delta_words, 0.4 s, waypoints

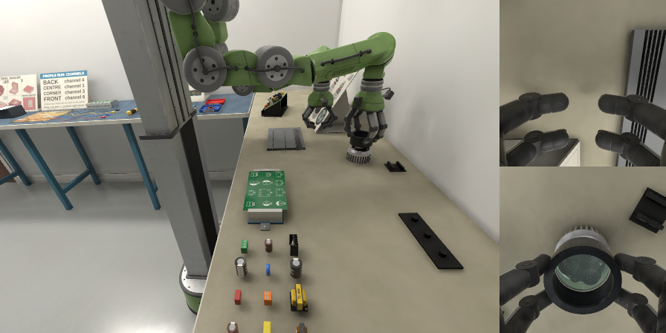R 350 324 701, -1 100 0, 35 0 -94, 57, tips 19 -36 146, 18 37 146, -18 35 146, -18 -35 146. L 253 353 874, 0 100 0, -99 0 12, 24, tips 18 20 130, 18 -20 131, -18 -20 131, -18 20 131. Base. Camera 413, -4 51 86, 100 8 0

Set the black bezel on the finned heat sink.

R down 20 tipaway 0 close 15t500525493i501464489m501468490r501532490 L right 0 tipaway 0 open 1t500501501i500499500m500500500r500500500 B500500500
